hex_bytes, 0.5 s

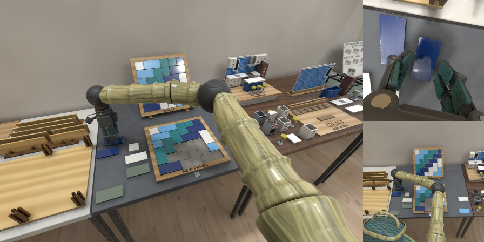R -350 579 600, 0 100 0, -18 0 98, 56. Base. Camera 627, 0 63 78, 100 0 0

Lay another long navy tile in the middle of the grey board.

82F81D8298027F576980D800800800
